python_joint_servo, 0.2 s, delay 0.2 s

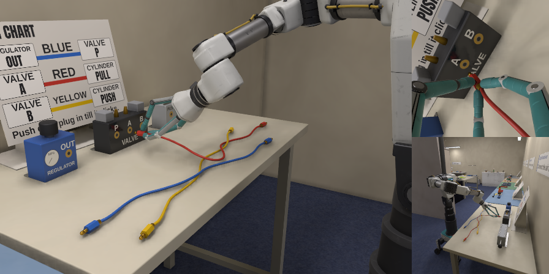R joints 96 20 -110 101 -151 62 95, 693 48 53, 79 15 -60, -58 -11 -80, 10, tips 0 -16 200, 8 2 196, -9 2 196. Torso joints 314. Base. Camera -114 733 392, 62 -72 -31, -75 -66 1
arm.servo_j([1.667, 0.351, -1.929, 1.756, -2.627, 1.087, 1.659])
arm.gripper.move(0.010)
arm.move_thumb(0.000, -0.016, 0.200)
arm.move_index(0.008, 0.002, 0.196)
arm.move_middle(-0.009, 0.002, 0.196)
torso.move(0.314)
base.move(0.000, 0.000, 0.000)

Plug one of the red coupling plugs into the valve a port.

arm.servo_j([1.659, 0.360, -1.932, 1.747, -2.660, 1.074, 1.665])
arm.gripper.move(0.006)
arm.move_thumb(0.000, -0.017, 0.199)
arm.move_index(-0.006, -0.001, 0.191)
arm.move_middle(0.006, -0.001, 0.191)
